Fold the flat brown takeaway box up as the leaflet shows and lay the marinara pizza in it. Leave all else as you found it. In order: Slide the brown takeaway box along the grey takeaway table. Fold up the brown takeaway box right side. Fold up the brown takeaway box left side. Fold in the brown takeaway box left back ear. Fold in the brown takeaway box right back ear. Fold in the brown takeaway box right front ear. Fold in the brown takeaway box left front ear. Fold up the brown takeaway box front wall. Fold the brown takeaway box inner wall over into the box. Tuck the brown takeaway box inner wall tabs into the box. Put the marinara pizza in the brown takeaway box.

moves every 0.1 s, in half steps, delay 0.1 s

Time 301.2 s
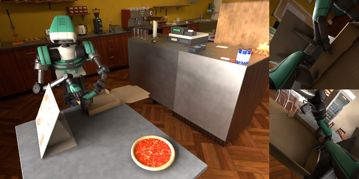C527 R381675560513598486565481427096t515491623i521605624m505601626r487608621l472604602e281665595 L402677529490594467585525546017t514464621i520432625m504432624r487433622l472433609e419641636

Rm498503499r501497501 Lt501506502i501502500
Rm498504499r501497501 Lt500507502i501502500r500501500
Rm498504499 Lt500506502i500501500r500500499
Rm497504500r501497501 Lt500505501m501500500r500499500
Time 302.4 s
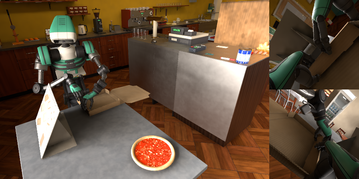C527 R381675560513598486565481427096t515489623i521606624m504608625r487608621l472604602e281665595 L402678530490594467585525546030t514475624i521430626m504430625r487430622l472433609e419641636

Rm498500499
Rr502495502
Rm498499499 Li500501499
Rm499499500
Rm499498501 L500506500
Lt501499500i500502500
Lt501497500i500503500r500502500
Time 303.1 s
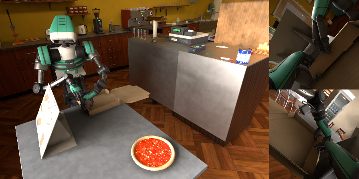C527 R381675560513598485565481427096t516489623i521606624m503608624r488607622l472604602e281665595 L402678530490594467585525546030t514475624i521429625m504430625r487430622l472433609e419641636

Rm499497501 Lt501496500
Rt499503500
Rm500497501r501496501 Lt501498500
Lt501499500i500502500
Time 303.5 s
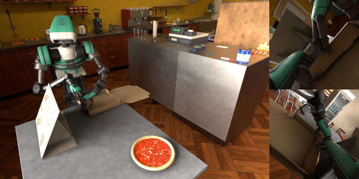C527 R381675560513598485565480427096t516490623i521606624m503608625r488607622l472604602e281665595 L402678530490594467585525546029t514474624i521430626m504430625r487431622l472433609e419641636

Rr500496500 Lt501500500
Rm500497501 Li500501500
Lt501500500
Rm499497501 Lt501500500
hold
Rm499497500
Lt501501500
Rr501496502
